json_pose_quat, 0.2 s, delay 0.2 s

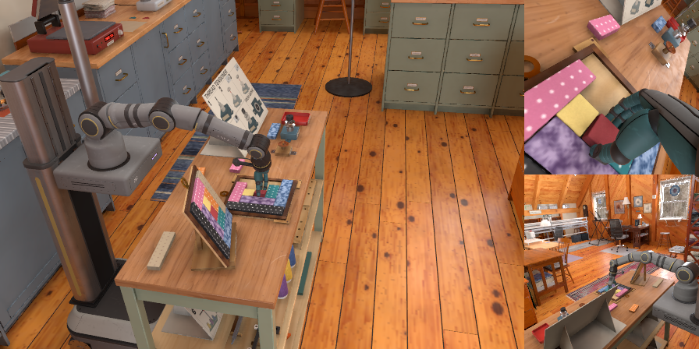R 598 52 806, -1 -30 -95, -1 95 -30, 36, tips 13 12 104, 18 60 105, 3 61 105. Base. Camera 982 -1286 1796, -23 80 -55, 97 24 -5
{"arm": {"position": [0.598, 0.052, 0.806], "rotation": [0.008, 0.003, -0.989, 0.150], "gripper": 0.036, "thumb": [0.013, 0.012, 0.104], "index": [0.018, 0.060, 0.105], "middle": [0.003, 0.061, 0.105]}, "base": [0.000, 0.000, 0.000]}

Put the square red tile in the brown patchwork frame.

{"arm": {"position": [0.598, 0.051, 0.807], "gripper": 0.042, "thumb": [0.013, 0.009, 0.104], "index": [0.018, 0.064, 0.105], "middle": [0.003, 0.064, 0.105]}}
